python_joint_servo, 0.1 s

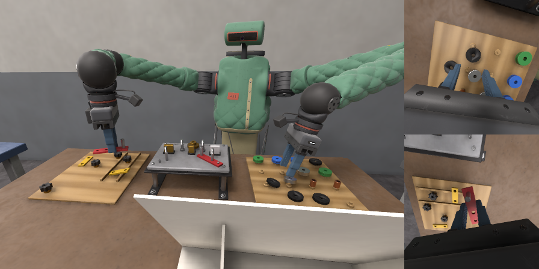R joints 112 45 -108 86 104 -89 -80, 879 -323 138, 1 -1 -100, 88 48 0, 21. L joints 117 46 -119 108 -70 62 -27, 764 174 64, 7 -24 -97, -99 -15 -4, 49. Torso joints 532. Camera 1300 44 376, -90 -22 -38, -23 97 -1
right.servo_j([1.952, 0.790, -1.886, 1.502, 1.822, -1.545, -1.404])
right.gripper.move(0.021)
left.servo_j([2.050, 0.796, -2.079, 1.889, -1.224, 1.087, -0.476])
left.gripper.move(0.049)
torso.move(0.532)

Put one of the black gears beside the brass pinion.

right.servo_j([1.963, 0.761, -1.862, 1.574, 1.846, -1.553, -1.428])
right.gripper.move(0.000)
left.servo_j([2.042, 0.759, -2.078, 1.881, -1.230, 1.078, -0.450])
torso.move(0.533)
